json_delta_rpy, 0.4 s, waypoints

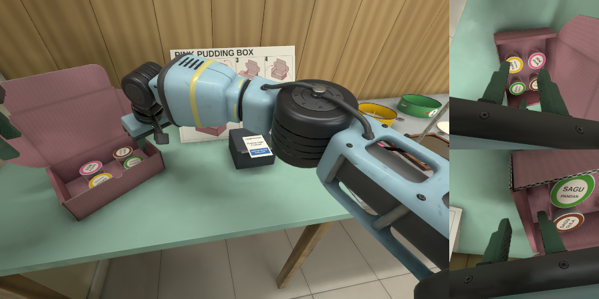R 694 66 72, 35 20 -92, -52 86 0, 36. L 559 253 216, 23 5 -97, 94 23 23, 38. Base. Head -16 40. Camera 224 -24 405, 73 -21 -64, -28 -96 0

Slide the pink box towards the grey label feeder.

{"right": {"position": {"x": 4.2, "y": 2.8, "z": -17.1}, "rotation": {"roll": 0.1, "pitch": -0.1, "yaw": -0.1}}, "left": {"position": {"x": 0.0, "y": 0.2, "z": 0.0}, "rotation": {"roll": 0.0, "pitch": -0.1, "yaw": 0.2}}, "base": {"forward": 0.1, "left": -0.2, "turn_left": 0.0}, "head": {"pan": 0.1, "tilt": 0.0}}
